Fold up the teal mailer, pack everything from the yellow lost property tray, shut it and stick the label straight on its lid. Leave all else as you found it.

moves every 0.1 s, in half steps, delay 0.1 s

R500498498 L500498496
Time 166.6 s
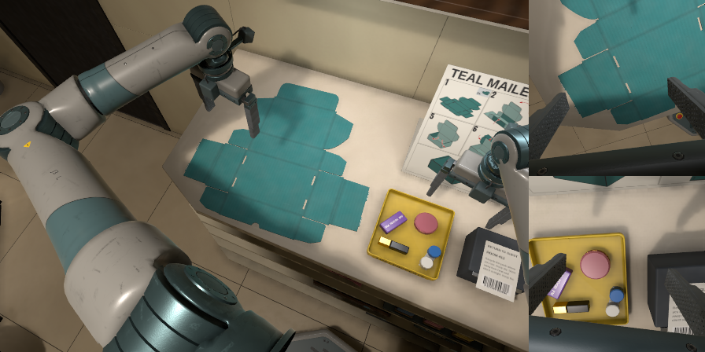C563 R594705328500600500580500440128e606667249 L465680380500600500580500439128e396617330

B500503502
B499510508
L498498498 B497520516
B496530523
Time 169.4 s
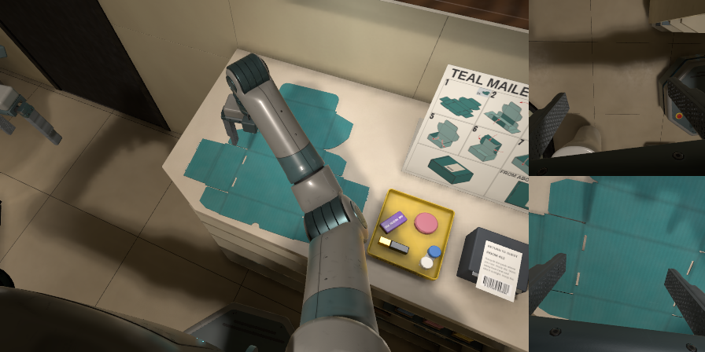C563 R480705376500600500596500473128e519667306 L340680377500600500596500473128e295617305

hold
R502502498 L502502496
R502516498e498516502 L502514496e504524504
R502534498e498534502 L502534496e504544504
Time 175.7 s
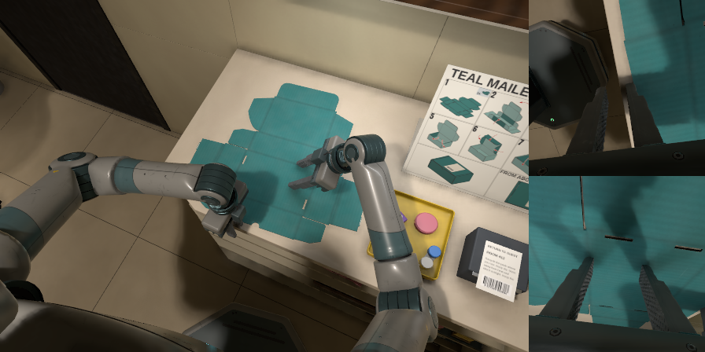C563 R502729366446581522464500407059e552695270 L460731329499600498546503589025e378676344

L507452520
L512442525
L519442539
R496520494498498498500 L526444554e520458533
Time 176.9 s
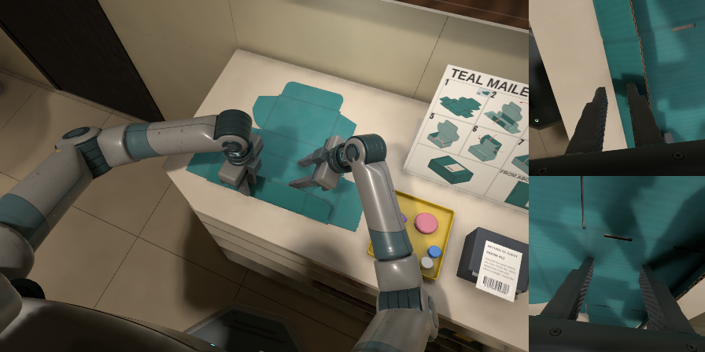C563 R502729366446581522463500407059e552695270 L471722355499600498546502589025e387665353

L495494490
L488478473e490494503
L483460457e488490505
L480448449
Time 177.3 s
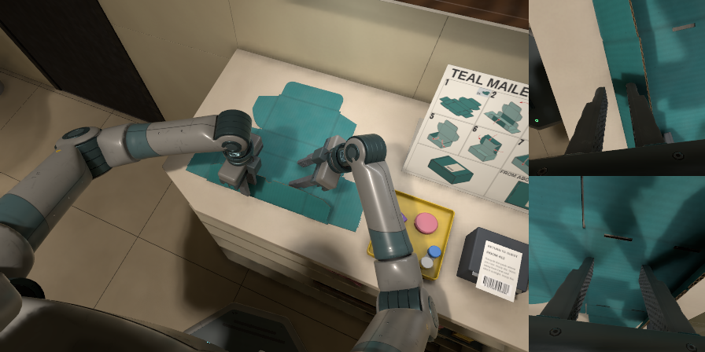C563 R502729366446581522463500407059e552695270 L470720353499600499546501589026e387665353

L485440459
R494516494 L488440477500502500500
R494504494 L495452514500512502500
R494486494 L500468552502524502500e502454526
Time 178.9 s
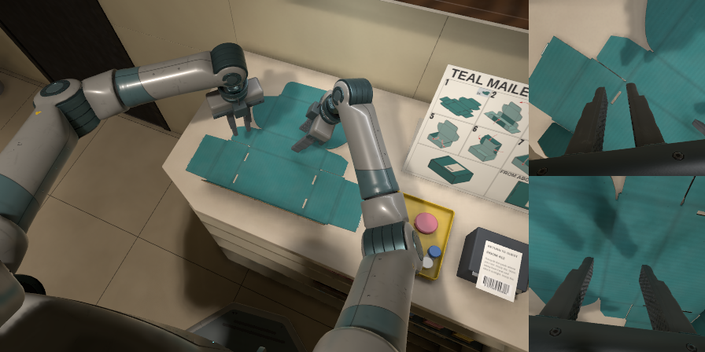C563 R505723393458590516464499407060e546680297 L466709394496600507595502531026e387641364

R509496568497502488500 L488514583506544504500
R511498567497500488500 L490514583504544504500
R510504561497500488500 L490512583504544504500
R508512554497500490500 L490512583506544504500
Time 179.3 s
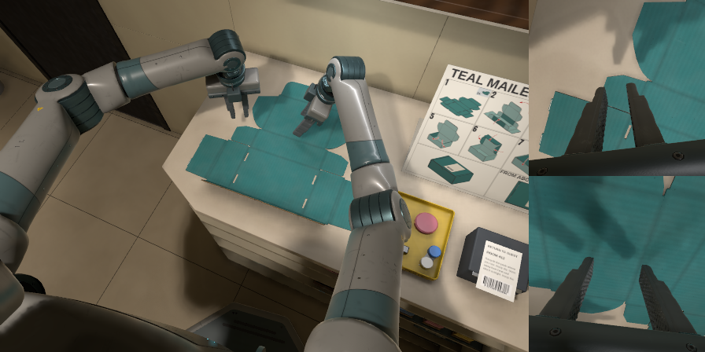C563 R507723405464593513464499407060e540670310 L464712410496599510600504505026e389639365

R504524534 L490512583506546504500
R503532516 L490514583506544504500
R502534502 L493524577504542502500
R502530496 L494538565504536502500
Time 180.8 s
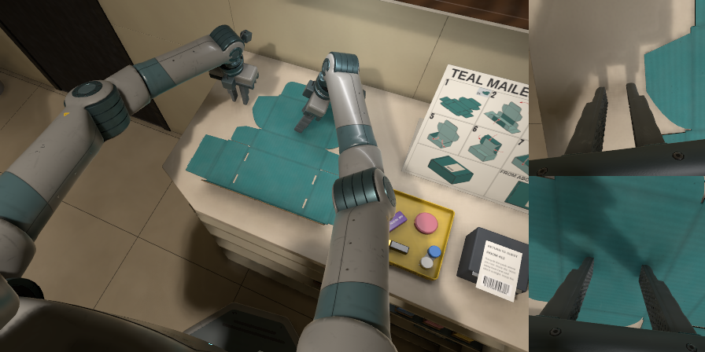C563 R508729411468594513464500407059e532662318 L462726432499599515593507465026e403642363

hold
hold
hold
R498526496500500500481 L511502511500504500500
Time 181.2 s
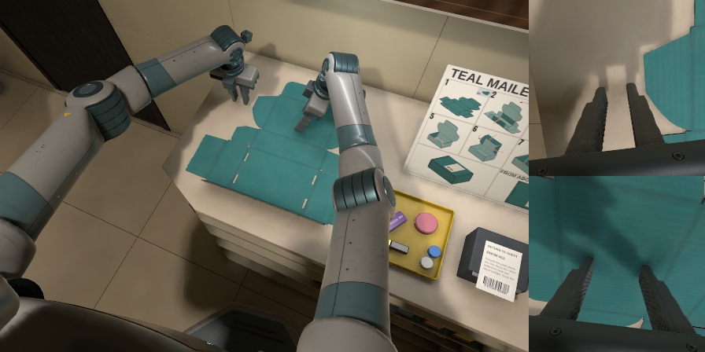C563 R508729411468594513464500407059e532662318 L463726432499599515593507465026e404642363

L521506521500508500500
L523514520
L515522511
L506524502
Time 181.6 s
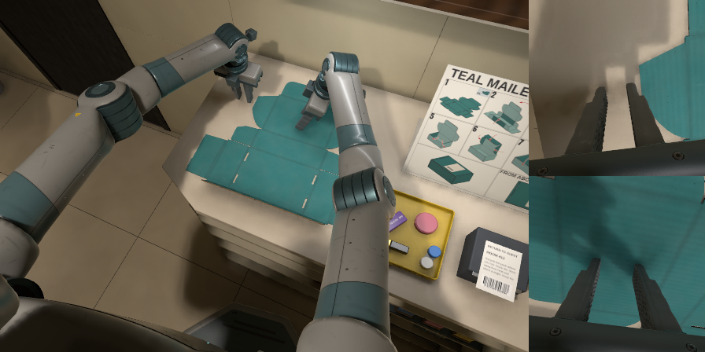C563 R508729411468594512464500407042e532662318 L465727434499599515592506462026e410642362

L502520498
L512510495
L520504493
L521502491
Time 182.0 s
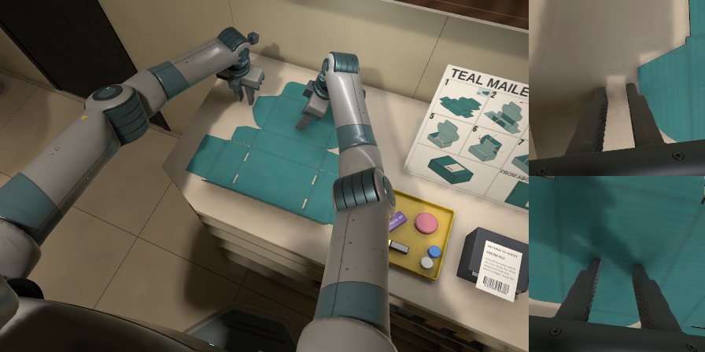C563 R508729412468594513464500407042e532662318 L466730434499599515592507461025e414643361

L516500493
L514484493
L516468493
R498526496500500500500 L523448488
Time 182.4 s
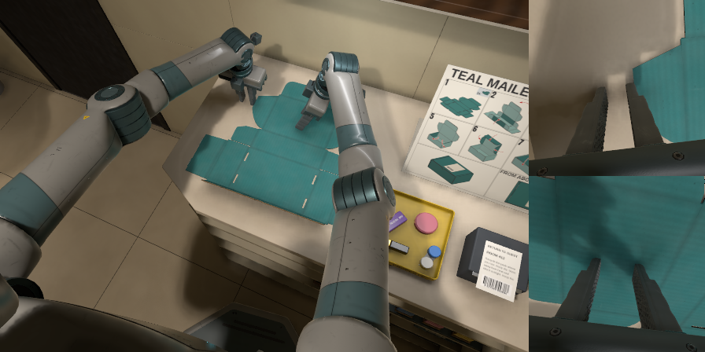C563 R508729412468594512464500407042e532662318 L467730434498599516592508462025e415643361

L535438484e499468512
L553442476e513468507
L566452471e532472502
R498526494 L576474467
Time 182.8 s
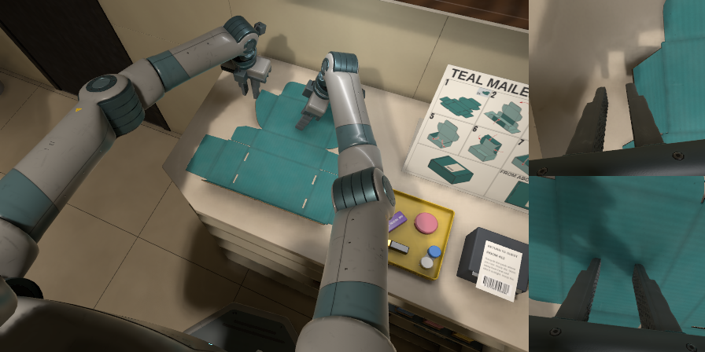C563 R508729412468594512464500407042e532662318 L472719432498599516592508462025e413638363

L574490467
L537482483
R500522494 L496460500500500498500
R500498494 L479458509498500494500
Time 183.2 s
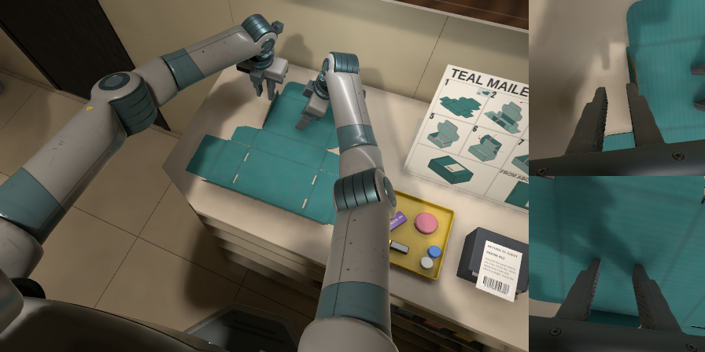C563 R508729412468594513464500407042e532662318 L482715427499599516592507461026e420636362

R497472490500500500500 L482476507495502488500
R496460464503500508500e542530463 L496494502493502486500
R496452434507502518500 L502496498495500484500
R497468400510502525500 L504494494495500484500
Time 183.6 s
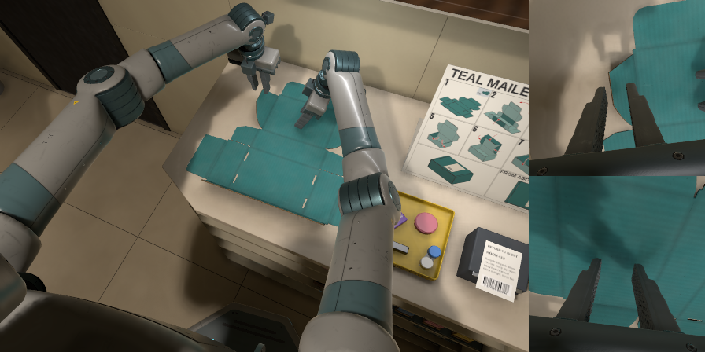C563 R508727411467593513463500407040e535664316 L480712430504599513592502461026e413634364

R496480386512502531500 L502494494495500484500
R494492382512502533500 L500498498493500484500
R494496382512502533500 L500502500493500484500
R494496382512500533500 L498504502493500486500
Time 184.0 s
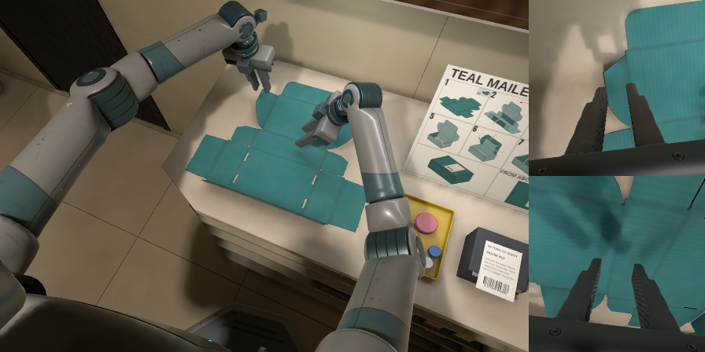C563 R507722390451584521462501408040e547681295 L481711429514599509591490461026e409635364

R494494382512500533500 L498502500495502484500
R494492380512500533500 L494502500495502484500
R494494380512502533500 L492504499495500484500
R494496384512502533500 L490508501495500484500
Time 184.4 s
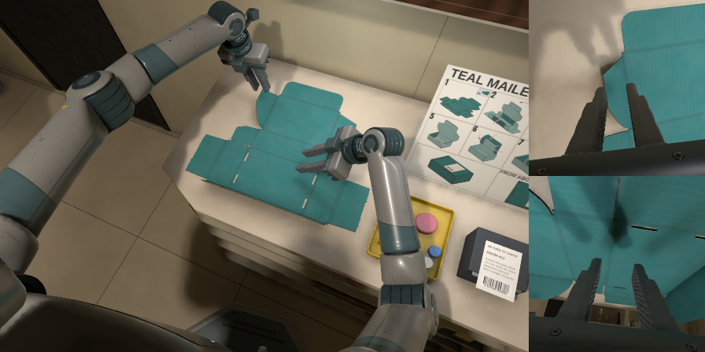C563 R506722370436572528461501408040e552694272 L480712430523597505590480461026e406637364

R494504390510500531500 L488510501493500484500
R497522420507500522500 L486510503493500484500
R497542456505500512500 L486510503493500484500
R497552484 L488510503495500484500
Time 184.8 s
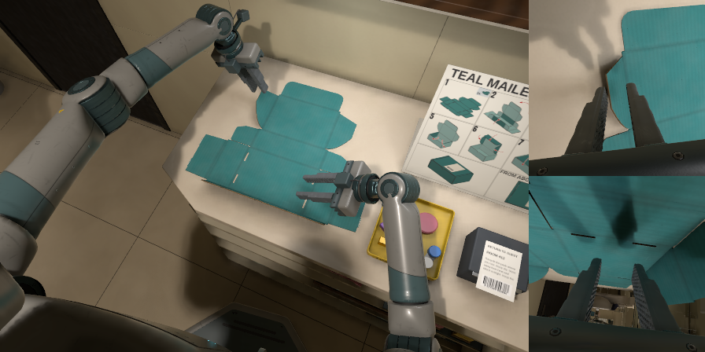C563 R505724353426559533460500408040e553701249 L478714430532595501588471462026e403640364

R498548496 L488510503495500486500
R498532498 L490506501497500490500
hold
R500526494
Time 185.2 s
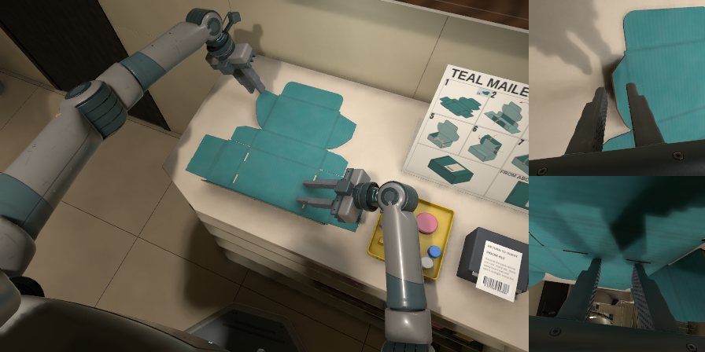C563 R505728352424556534460501408040e551703245 L477715431539592498585463463026e401642363

hold
hold
L504516500
R500526494496500494500 L510530497
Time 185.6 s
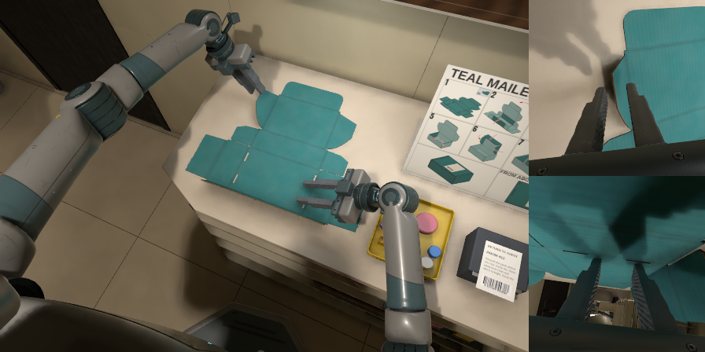C563 R505728352424555534460500408040e551703246 L477716431540592498585463463026e401643363

L524540492
L535536488500500500500
L541534483
L539530481
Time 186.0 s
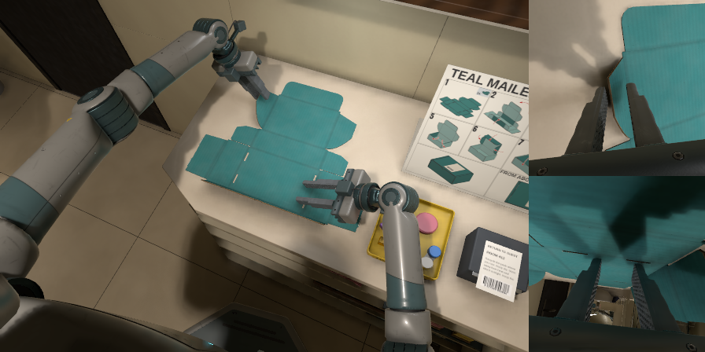C563 R505728352423555534460500408040e551703246 L481722430540592498585462463026e406645362

L527522486
hold
hold
hold
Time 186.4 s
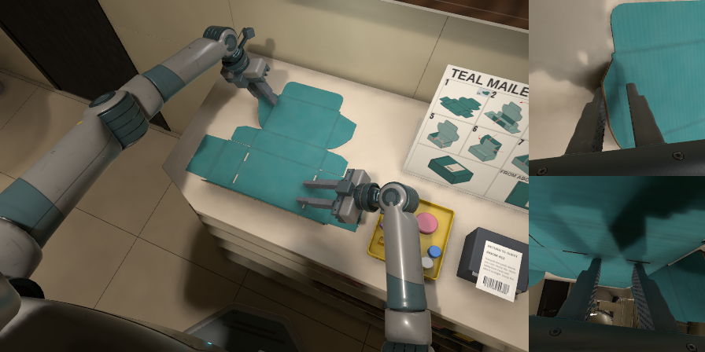C563 R505728352423554534460500408040e551703246 L485726428540592498585463463026e411646360

hold
hold
L500498498
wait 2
L500498498500500500474
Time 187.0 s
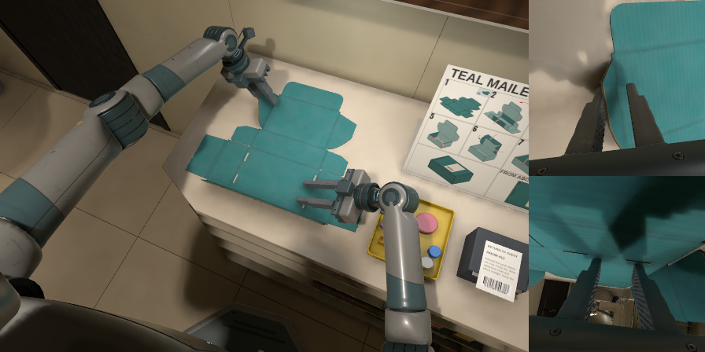C563 R505728352423554534460500408040e551703246 L485726428540592498585463463026e411647360

hold
hold
hold
hold
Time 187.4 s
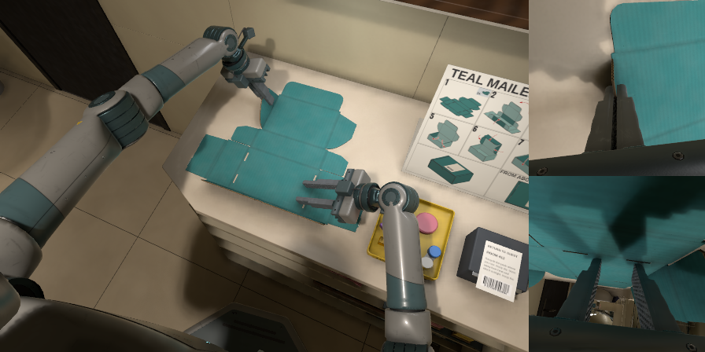C563 R505728352423555534460500408040e551703246 L485726428540592498585463463002e411647360

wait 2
L498488496506500494500
L495476492513500485500e412520506
L493464488519502479500
L491456487522502472500
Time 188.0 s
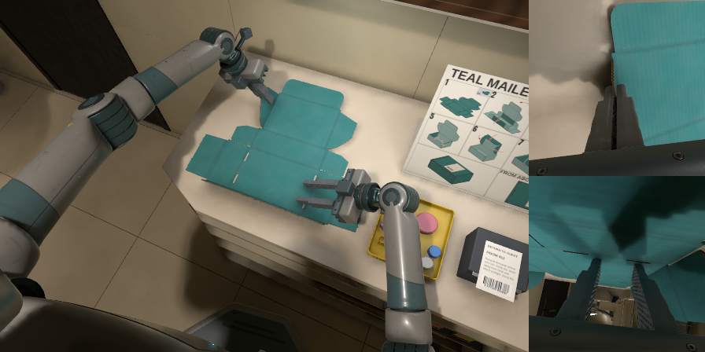C563 R505728352423554534460500408040e551703246 L485723427544590503583461461002e404648361

L489448481526504466500
L486438475531508458500
L484434469533512452500
L481436463533516450500
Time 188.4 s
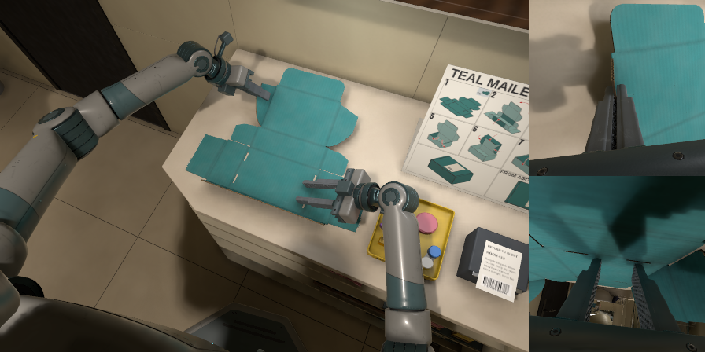C563 R505728353423554534460500408040e551703246 L483714425562576518573452451002e380655358

L481440459533520450500
L481444457533524452500
L481450455533526454500
L481456453533528456500
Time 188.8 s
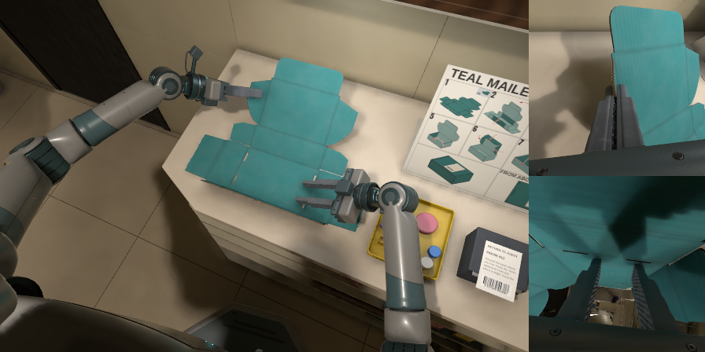C563 R505728353423555534460500408040e551703246 L479704419584549524551446433002e361665348

L479462451533530458500
L478466449533534458500
L478470447535536459500
L478474445535540461500
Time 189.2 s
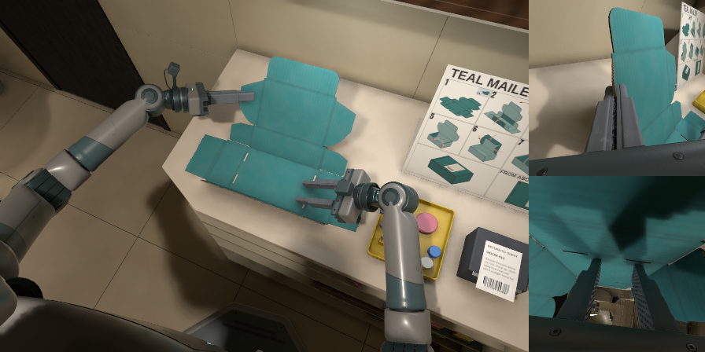C563 R505728352423555534460500408040e551703246 L475697411597520516524452416002e357679335

L478478443538540465500
L478482443538542467500
L478486443540542469500
L478490443540544473500
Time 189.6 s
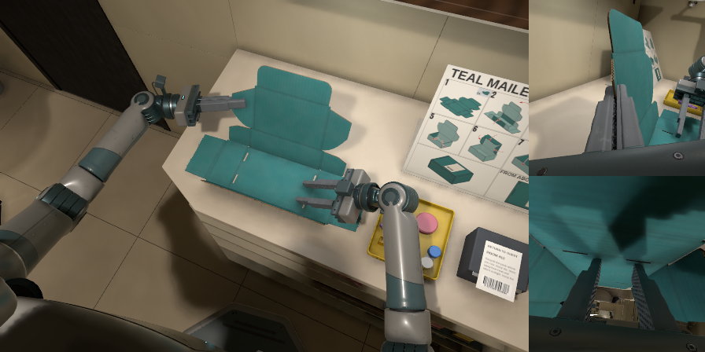C563 R505728352423555534460500408040e551703246 L470692402600497496496471404002e364687329

L480494441543544477500
L480498443543546481500
L480502443543546483500
L482506443545546487500
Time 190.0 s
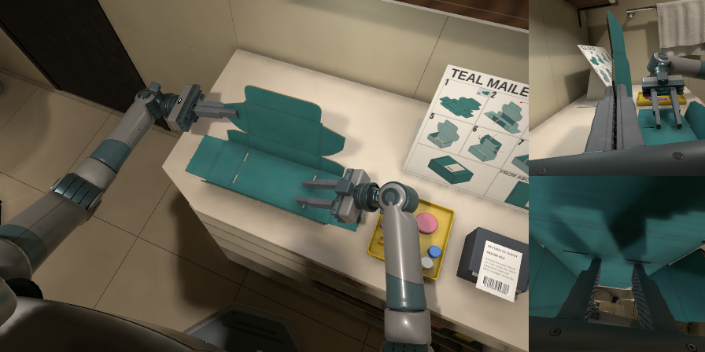C563 R505728352423555534460500408040e551703246 L466691394595486473472495404002e373685334

L482508443545546491500
L484512443548546493500
L484516445548546497500
L486518447550544499500e529452542
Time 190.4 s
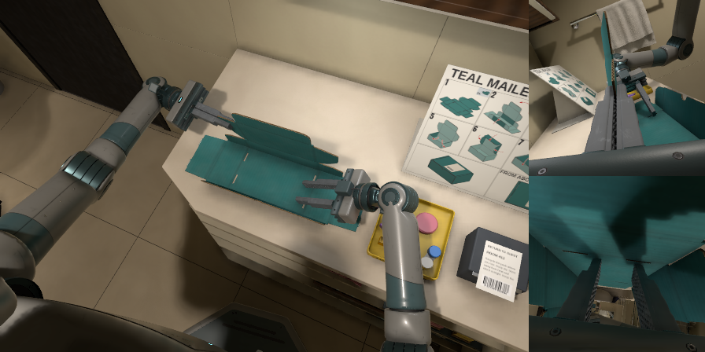C563 R505728353423555534460500408040e551703246 L462692384581490443446527420002e382677344

L486522447550542503500e514462531
L488526449550540505500e496468522
L489530451553538506500e477468520
L491532453553536508500e465470518
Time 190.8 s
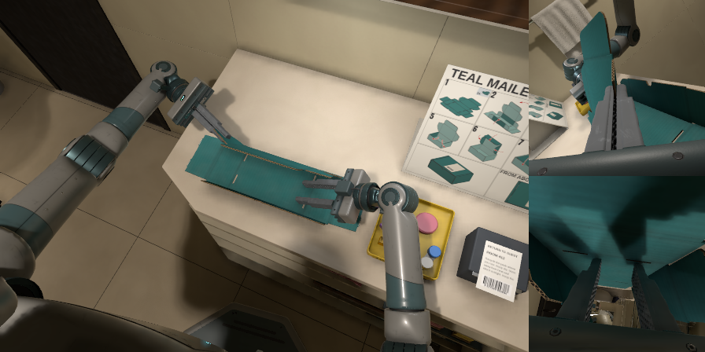C563 R505728353423555534460500408040e551703246 L459695377566507426431546443002e385670350

L491534455553534510500e461476511
L493532460547528511500
L498522474
L501512488512506503500
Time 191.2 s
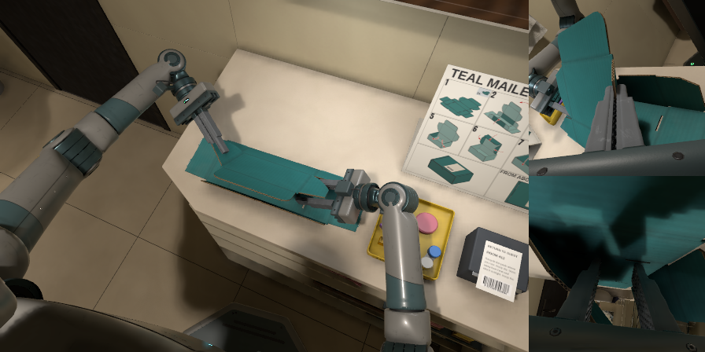C563 R505728352423555534460500408040e551703246 L457701368547537420420556479002e379665352

L504506496
hold
hold
hold
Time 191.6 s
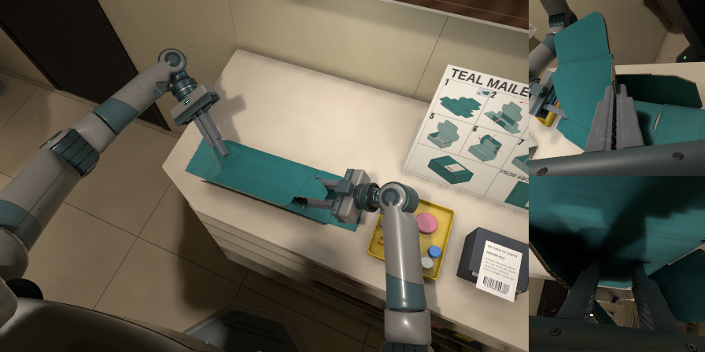C563 R505728352423555534460500408040e551703246 L456701368546540421419556481002e377665352

L511490515480490501538
L516476533460480499500
L521468547444468498500
L522466553440462496500
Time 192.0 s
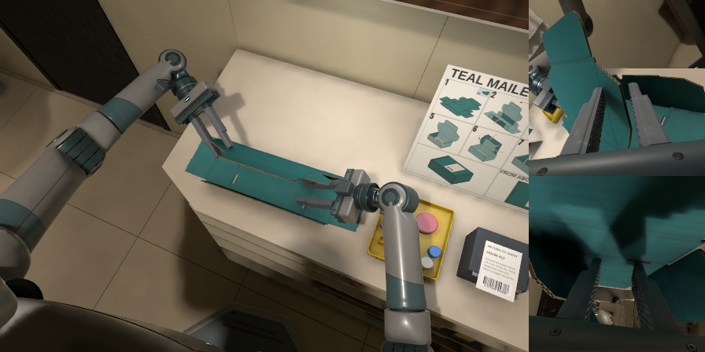C563 R505728352423555534460500408040e551703246 L457700370550532419420554472032e381665352

L520470553440456498500
L518474555442454500500
L516478557444452502500
L518482561444452506500
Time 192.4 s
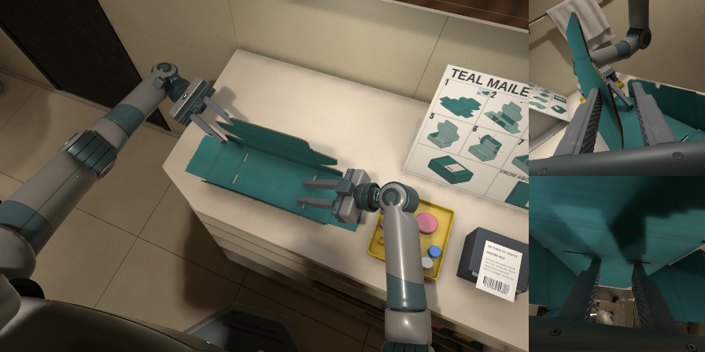C563 R505728352423555534460500408040e551703246 L461694379570503428433538436040e386667351

L518488563445452512500e454540467
L521492567443454518500e448536465
L519496571445454522500e439532464
L517502573445454524500e437530464
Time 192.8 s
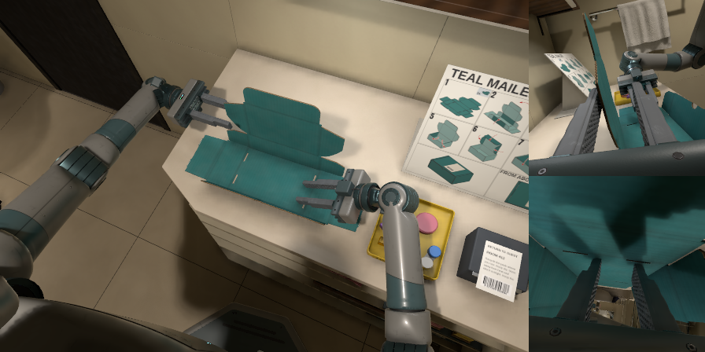C563 R505728352423555534460500408040e551703246 L465692392589487456456503410040e379674346

L511508573448454528500
L501514576450456531500
L475516574458456533500
L451516570468458534500
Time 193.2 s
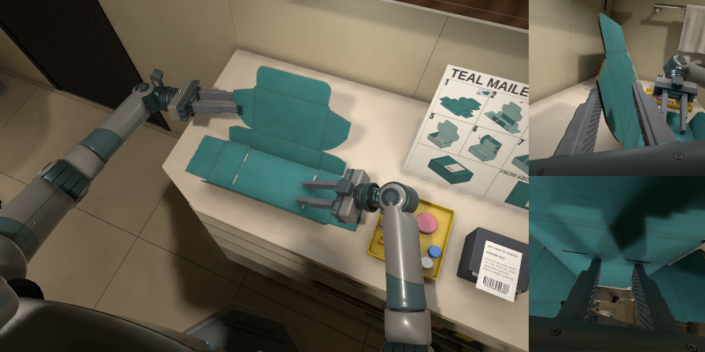C563 R505728352423555534460500408040e551703246 L467693403598493482480472406040e368678340

L445520548483468545500
L457524523496480558500e403428515
L472532504505490568500e414404532
L478534496509494574500e433392543
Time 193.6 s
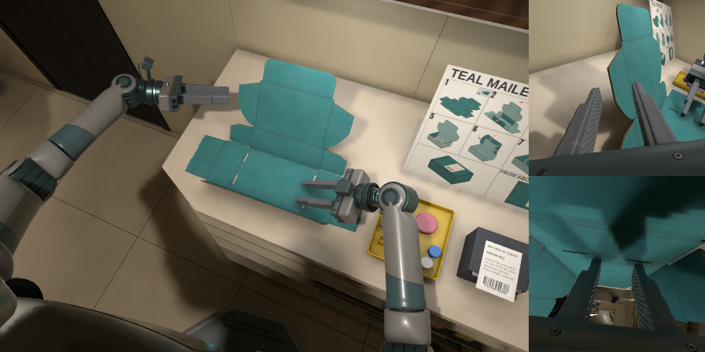C563 R505728352423555534460500408040e551703246 L458697413597523503512459410040e351672339

L477536492511496573500e457388549
L475532492511496575500e479392552
L473532492509496576500e502398554
L474530494509496574500
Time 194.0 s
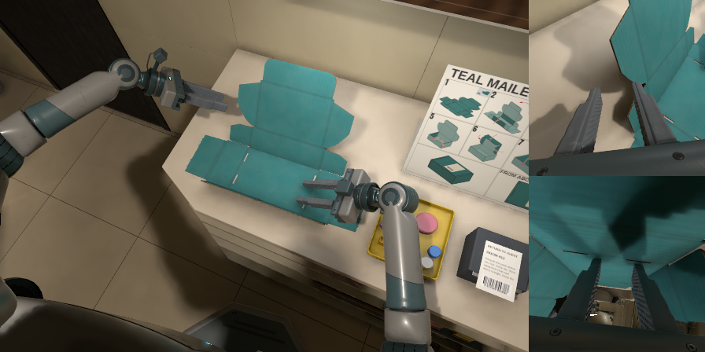C563 R505728352423555534460500408040e551703246 L455703412581558507528472408040e342653346

L472528496509496572500
L474524496508496566500
L482514499505496546500
hold
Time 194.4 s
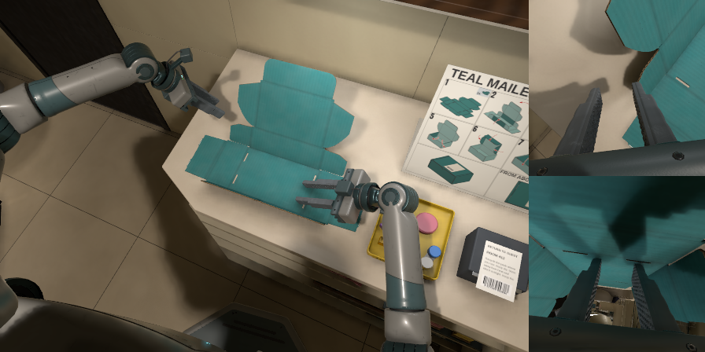C563 R505728352423555534460500408040e551703246 L450708411549586513538492408040e347640355

hold
hold
L500498498
L506500498500500500460
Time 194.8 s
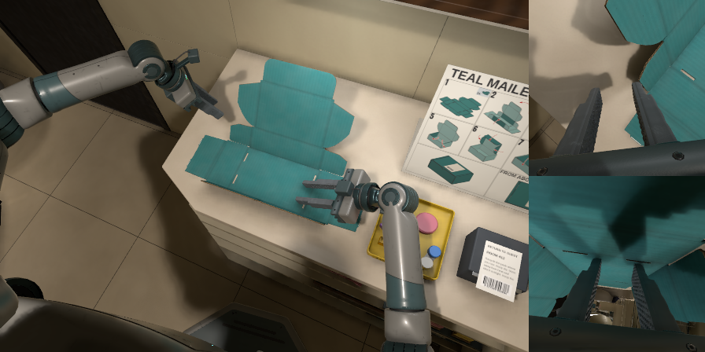C563 R505728352423555534460500408040e551703246 L448709411540590515540497408040e349638357

L524512496
L546528497
L560544498
L560556502
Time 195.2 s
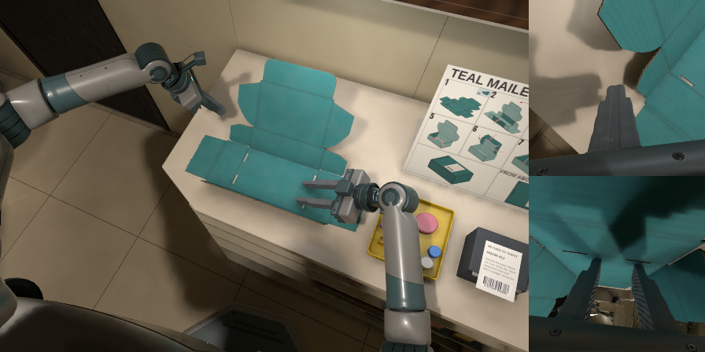C563 R505728352423555534460500408040e551703246 L452711410540590514539497408000e352639358

L552564504
L538564503e546530503
L517544481502498500500
L499518454
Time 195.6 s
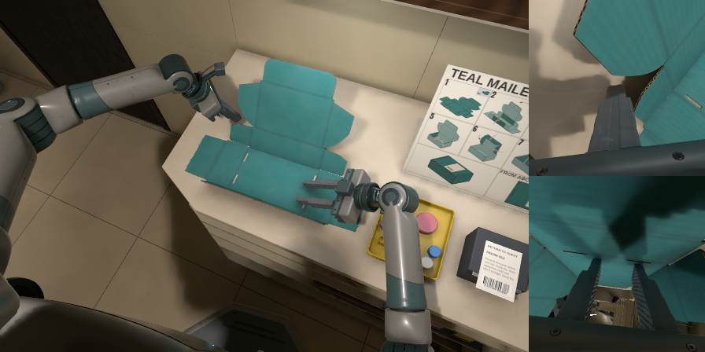C563 R505728352423555534460500408040e551703246 L462723411540590514539497408000e362645359

L487498431
L484494417
L498504408
L516502415
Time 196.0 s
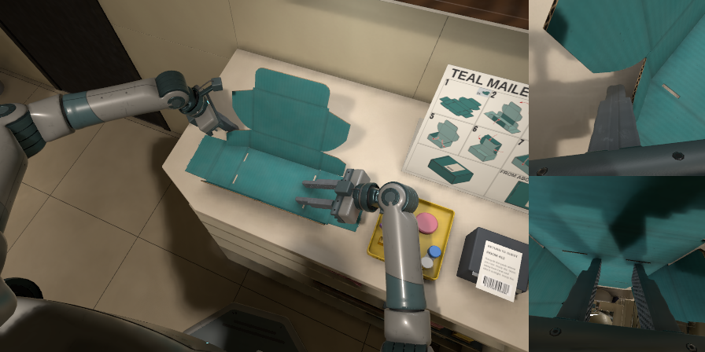C563 R505728352423555534460500408040e551703246 L460723399540590516540498409000e357647357

L537500423
L554500432
L562500446e545512511
L560500462
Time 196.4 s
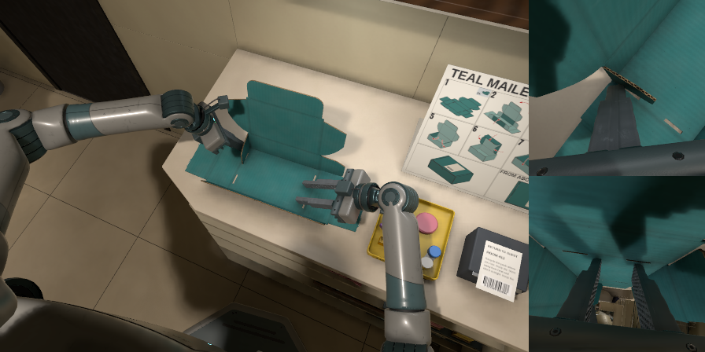C563 R505728352423555534460500408040e551703246 L464723388540590516540498409000e356650355

L524498492
L479500517
L447500540498498500500
L433500545494492502500
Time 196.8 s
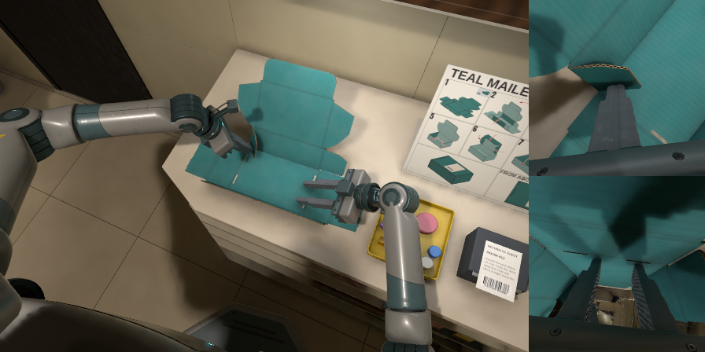C563 R505728352423554534460500408040e551703246 L468723385540590515540498409000e360650356

L426500525485474509500
L422500497475456518500
L420500473468444524500
L421500459466440526500
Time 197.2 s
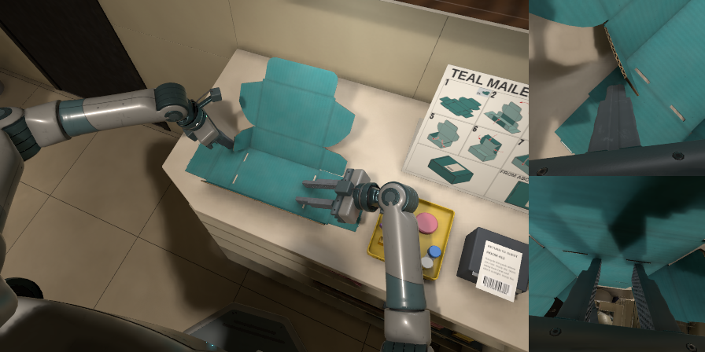C563 R505728352423555534460500408040e551703246 L455723389532594512556492418000e354648355

L422500445464438527500e492486503
L427500431464436527500
L430500417464436527500
L435500402464440527500
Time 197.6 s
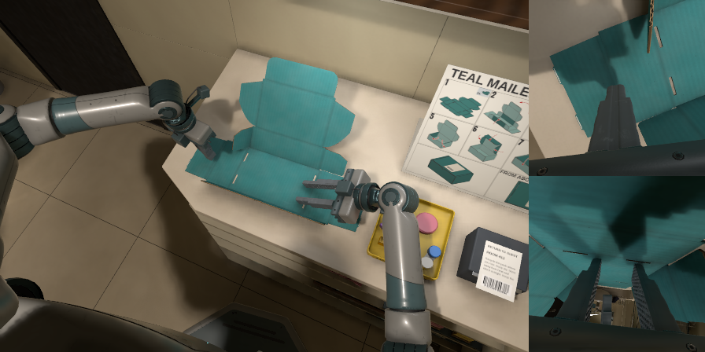C563 R505728352423555534460500408040e551703246 L441723379514599500584488447000e352646355

L444498392469450522500
L460498388477462518500
L497500402487478511500
L535500427e531514508
